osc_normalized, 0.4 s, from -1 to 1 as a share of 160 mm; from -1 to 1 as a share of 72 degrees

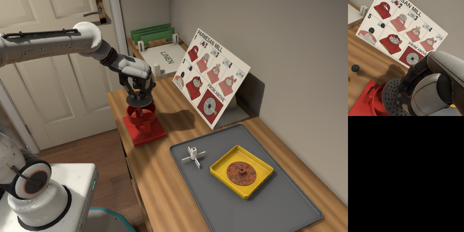R 349 366 189, -1 0 -100, 93 36 0, 10, tips 21 51 176, 34 82 178, 9 83 178, -15 61 80, -31 59 72. Camera 528 -448 786, -4 75 -66, 100 2 -4

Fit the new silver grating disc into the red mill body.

[-0.004, -0.003, -0.053, 0.019, 0.010, 0.000, 1.00, 0.000, 0.000, 0.000, 0.000, 0.000, 0.000, 0.000, 0.000, 0.000, 0.000, 0.000, 0.000, 0.000, 0.000, 0.000]
